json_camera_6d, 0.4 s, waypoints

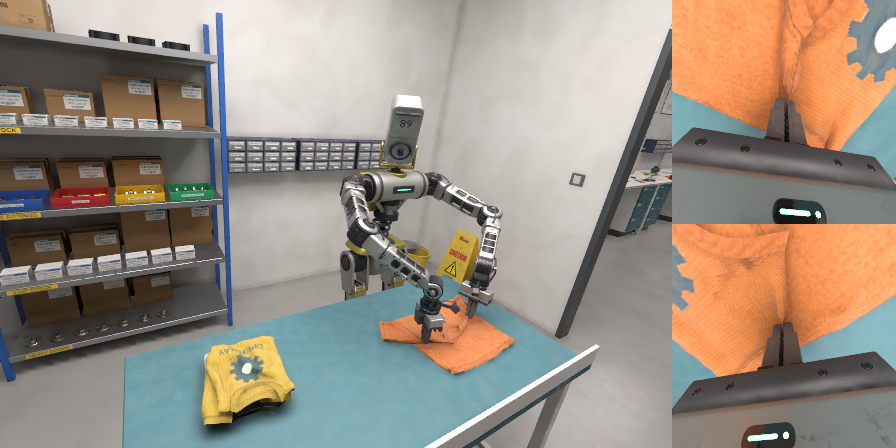R 308 399 1135, -3 94 35, 19 35 -92, 2. L 519 353 1278, -14 95 28, -72 -30 63, 2. Base. Camera 1555, 8 -94 -34
{"right": {"position": [0.308, 0.399, 1.135], "rotation": [0.980, -0.038, 0.194, 0.195, 0.352, -0.915], "gripper": 0.002}, "left": {"position": [0.519, 0.353, 1.278], "rotation": [-0.679, 0.113, -0.725, -0.720, -0.295, 0.628], "gripper": 0.002}, "base": [0.000, 0.000, 0.000]}

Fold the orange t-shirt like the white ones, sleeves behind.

{"right": {"position": [0.303, 0.365, 1.135], "rotation": [0.974, -0.068, 0.216, 0.226, 0.349, -0.909], "gripper": 0.000}, "left": {"position": [0.524, 0.328, 1.270], "rotation": [-0.698, 0.105, -0.709, -0.703, -0.293, 0.648], "gripper": 0.000}, "base": [0.000, 0.000, 0.000]}
